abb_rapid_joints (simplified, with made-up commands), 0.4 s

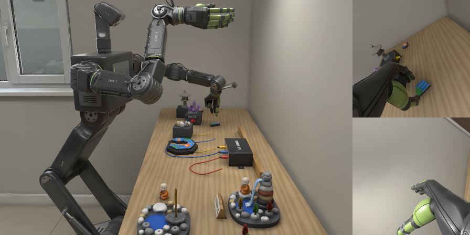R joints 85 20 -32 110 20 -90 142, 558 -93 631, 72 67 15, 69 -69 -23, 96, tips 15 -12 123, 21 106 124, 4 106 125, -13 107 122, -28 104 102. L joints 64 59 -72 86 52 -114 142, 447 483 86, 4 5 -100, 49 -87 -2, 41, tips 15 -19 124, 24 -74 125, 6 -75 125, -10 -40 66, -22 -39 59. Torso joints 424. Base. Camera 753 -1347 579, -27 92 -27, 96 28 -1
T_ROB_R: MoveAbsJ [84.7,20.2,-32.3,109.6,20.1,-90.2,142.2], v10, fine, tool0;
T_ROB_R: g_MoveTo 96.0;
T_ROB_R: Set_thumb [14.9,-12.0,123.1];
T_ROB_R: Set_index [21.1,105.6,124.2];
T_ROB_R: Set_middle [3.9,106.3,125.3];
T_ROB_R: Set_ring [-12.5,106.7,121.6];
T_ROB_R: Set_little [-28.1,104.4,102.2];
T_ROB_L: MoveAbsJ [64.5,59.4,-72.4,86.3,52.0,-113.7,141.7], v10, fine, tool0;
T_ROB_L: g_MoveTo 41.2;
T_ROB_L: Set_thumb [14.9,-18.7,124.5];
T_ROB_L: Set_index [23.6,-74.3,125.4];
T_ROB_L: Set_middle [6.3,-75.3,125.4];
T_ROB_L: Set_ring [-9.8,-40.3,66.3];
T_ROB_L: Set_little [-21.6,-38.6,59.4];
Set_torso [424.1];
Set_base [0.0,0.0,0.0];

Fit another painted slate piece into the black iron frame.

T_ROB_R: MoveAbsJ [84.7,20.3,-32.2,109.6,20.2,-90.2,142.2], v10, fine, tool0;
T_ROB_L: MoveAbsJ [61.2,56.7,-71.4,75.6,54.4,-112.0,143.3], v150, fine, tool0;
T_ROB_L: g_MoveTo 41.4;
T_ROB_L: Set_thumb [14.9,-18.1,124.5];
T_ROB_L: Set_index [23.6,-74.1,125.4];
T_ROB_L: Set_middle [6.3,-75.1,125.8];
T_ROB_L: Set_ring [-10.5,-40.6,65.8];
T_ROB_L: Set_little [-21.4,-38.6,59.4];
Set_base [-0.1,-0.1,0.0];
